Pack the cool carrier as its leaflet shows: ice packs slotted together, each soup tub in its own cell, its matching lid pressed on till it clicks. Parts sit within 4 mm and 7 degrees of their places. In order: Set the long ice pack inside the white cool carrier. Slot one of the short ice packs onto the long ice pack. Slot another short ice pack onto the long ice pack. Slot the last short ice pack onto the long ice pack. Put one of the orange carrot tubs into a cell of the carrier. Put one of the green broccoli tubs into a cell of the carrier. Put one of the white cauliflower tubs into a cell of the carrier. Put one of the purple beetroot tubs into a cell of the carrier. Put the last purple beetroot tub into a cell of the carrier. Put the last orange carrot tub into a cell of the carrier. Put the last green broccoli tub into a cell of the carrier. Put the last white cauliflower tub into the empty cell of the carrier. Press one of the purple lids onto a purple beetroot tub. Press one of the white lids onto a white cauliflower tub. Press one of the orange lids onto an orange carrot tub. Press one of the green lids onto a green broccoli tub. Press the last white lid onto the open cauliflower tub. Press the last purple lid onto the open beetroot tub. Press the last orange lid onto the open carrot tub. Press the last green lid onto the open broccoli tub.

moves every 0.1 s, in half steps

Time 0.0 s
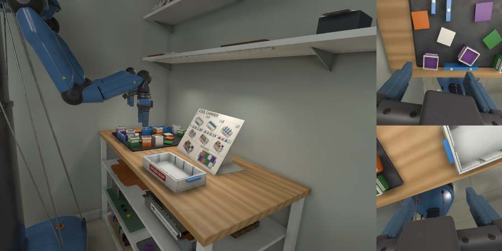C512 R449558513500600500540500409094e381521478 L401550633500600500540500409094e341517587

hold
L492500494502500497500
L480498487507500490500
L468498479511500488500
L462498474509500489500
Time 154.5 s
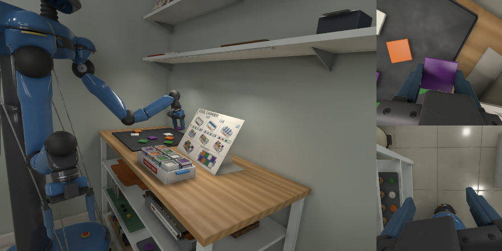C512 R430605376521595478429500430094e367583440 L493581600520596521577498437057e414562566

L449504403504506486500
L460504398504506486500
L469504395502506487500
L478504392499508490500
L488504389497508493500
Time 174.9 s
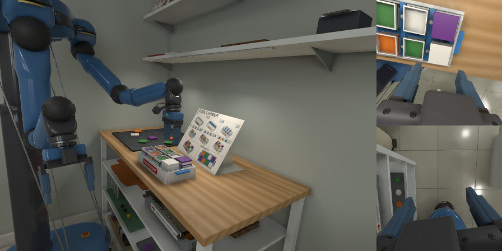C512 R430580376521595478429500430094e367560440 L489564467500600500558500418064e423520508

R500460500e500460500 L498462499e500458500
R500460500e500460500 L500460500e500458500
R500464500e498460503 L500464500e500460500
R500476500e495464504 L500474500e500464500
R499490502
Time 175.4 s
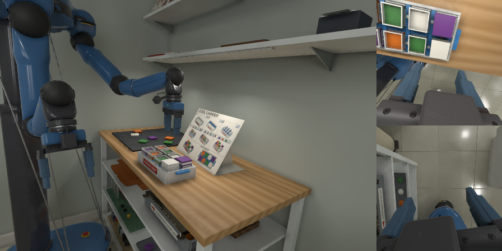C512 R430570376521595478429500430094e367549440 L489555466500600500558500418064e423509508

hold
hold
R501496498
hold
L499498502500500500512
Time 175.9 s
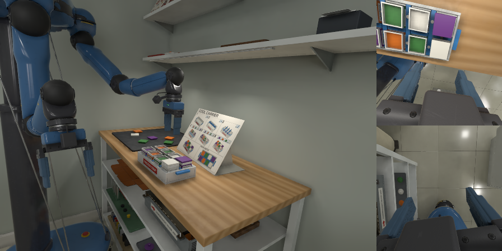C512 R430570376521595478429500430094e367548440 L489555466500600500558500418064e422509508

L498500518
L496504536500496500500
L494510559501494498500
L494514578501494496500
L493516594499492494500
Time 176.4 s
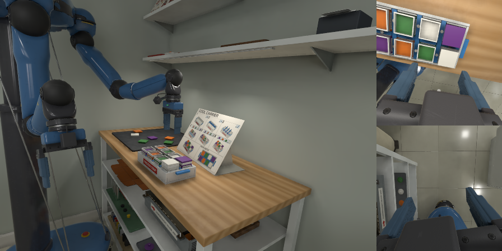C512 R430570376521595478429500430094e367548440 L489557478502600500560499420076e419517515

L493518601498490492500
L491518604498488489500
L491518604499488490500
L492518605503488492500
L492518605503488495500
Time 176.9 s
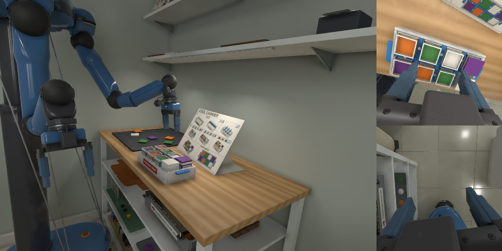C512 R430570376522595478429500430094e367548440 L487562507511599499568492427076e409531531

L491518604504488498500
L489518606503488499500
L489518606504488501500
L489518606505488503500
L488518605504488505500
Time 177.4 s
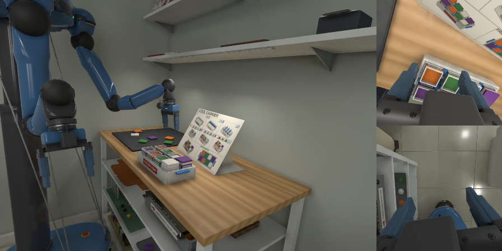C512 R430570376522595478429500430094e367548440 L484567536511599503576494435076e403537543

L488518605504488505500
L488518605504486505500
L488518605503486507500
L488518605504488505500
L491516604503488502500
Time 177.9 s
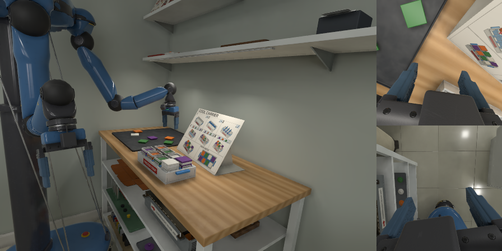C512 R430570376522595478429500430094e367548440 L481572566505600507584500445076e402537553

L489516603503488499500
L491516604504488498500
L489518606503488499500
L489518606503488499500
L489518606504488498500
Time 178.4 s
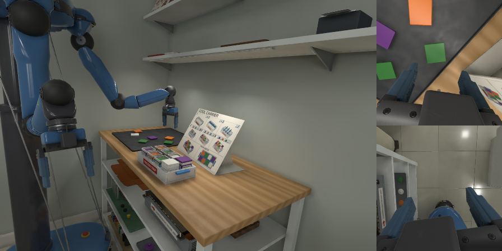C512 R430570376522595478429500430094e367548440 L478577595504599509589500455076e402536563

L491518604504490498500
L489528599503490499500
L491542590503490499500
L493558568504490498500
L496564543504492498500
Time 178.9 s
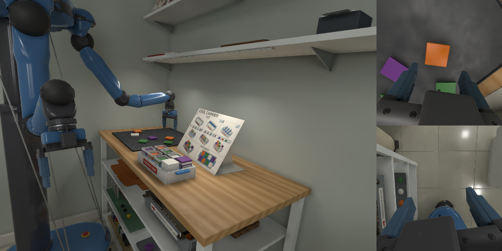C512 R430570376522595478429500430094e367548440 L476587620504599512593500464076e404532574

L498556521503494499500
L501542506
L500522500
hold
hold
